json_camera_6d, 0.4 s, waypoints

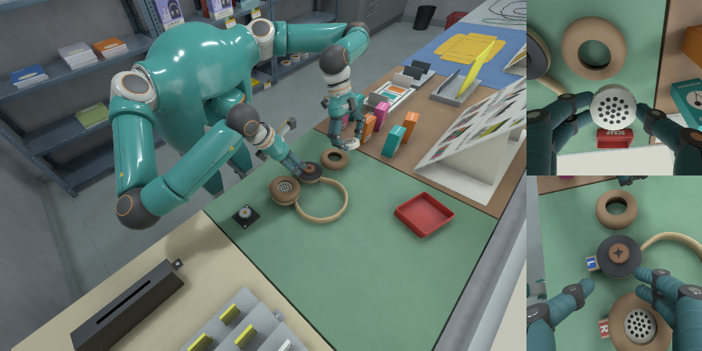R 83 -41 684, 54 32 78, 53 60 -61, 44, tips 0 -31 145, 12 30 147, -12 32 147. L 262 -104 716, 35 83 44, 85 -48 24, 43, tips 0 30 145, 12 -30 146, -12 -29 146. Base. Camera 578, -10 -67 -74
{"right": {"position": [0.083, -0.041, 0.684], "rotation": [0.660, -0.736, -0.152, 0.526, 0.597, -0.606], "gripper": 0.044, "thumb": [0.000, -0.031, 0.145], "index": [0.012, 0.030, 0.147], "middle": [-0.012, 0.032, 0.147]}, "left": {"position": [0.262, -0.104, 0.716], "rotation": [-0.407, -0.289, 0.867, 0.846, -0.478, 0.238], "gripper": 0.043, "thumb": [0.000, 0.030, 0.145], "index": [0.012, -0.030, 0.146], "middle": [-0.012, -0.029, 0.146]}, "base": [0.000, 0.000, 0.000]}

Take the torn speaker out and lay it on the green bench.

{"right": {"position": [0.111, -0.049, 0.693], "rotation": [0.791, -0.604, 0.093, 0.525, 0.593, -0.610], "gripper": 0.044, "thumb": [0.000, -0.031, 0.145], "index": [0.012, 0.030, 0.147], "middle": [-0.012, 0.030, 0.147]}, "left": {"position": [0.291, -0.117, 0.718], "rotation": [-0.320, -0.227, 0.920, 0.860, -0.478, 0.182], "gripper": 0.028, "thumb": [0.000, -0.006, 0.129], "index": [0.012, -0.001, 0.136], "middle": [-0.012, -0.001, 0.137]}, "base": [0.000, 0.000, 0.000]}
